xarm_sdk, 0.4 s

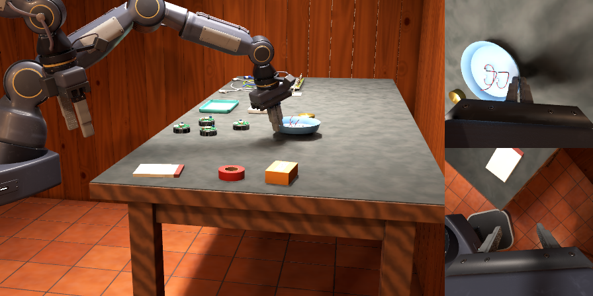R 370 163 141, 3 21 -98, 99 -12 0, 70. L 344 786 36, 5 29 -96, -15 -94 -29, 4. Camera 1342 -353 384, -71 66 -26, 68 73 -1
right.set_servo_cartesian([369.6, 163.4, 141.2, 179.8, -12.2, 83.2])
right.set_gripper_position(544)
left.set_servo_cartesian([343.7, 786.2, 35.7, -163.0, 0.0, -9.1])
left.set_gripper_position(33)

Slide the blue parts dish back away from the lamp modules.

right.set_servo_cartesian([369.6, 163.6, 141.1, 179.9, -12.1, 83.2])
left.set_servo_cartesian([339.7, 810.5, 22.0, -162.8, -0.1, -9.9])
left.set_gripper_position(4)
